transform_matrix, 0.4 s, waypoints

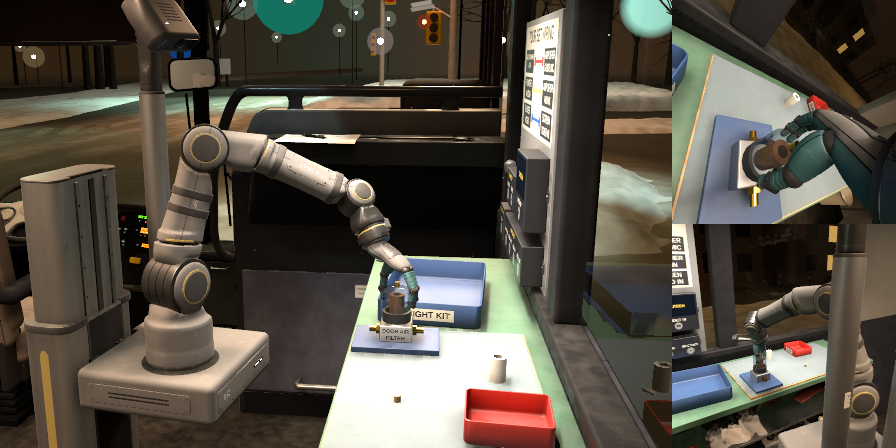R 463 141 965, 0 0 -100, 85 -52 -1, 59, tips 13 3 105, 18 75 105, 4 75 105. Base. Camera 714 -1182 1424, -27 94 -22, 96 27 0
matrix: 0.524 0.852 -0.004 0.463 0.852 -0.524 0.004 0.141 0.001 -0.005 -1.000 0.965; gripper: 0.059; thumb: 0.013 0.003 0.105; index: 0.018 0.075 0.105; middle: 0.004 0.075 0.105
base: 0.000 0.000 0.000

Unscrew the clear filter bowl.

matrix: 0.988 0.152 -0.003 0.464 0.152 -0.988 -0.003 0.142 -0.004 0.003 -1.000 0.966; gripper: 0.050; thumb: 0.013 0.009 0.105; index: 0.018 0.068 0.105; middle: 0.004 0.068 0.105
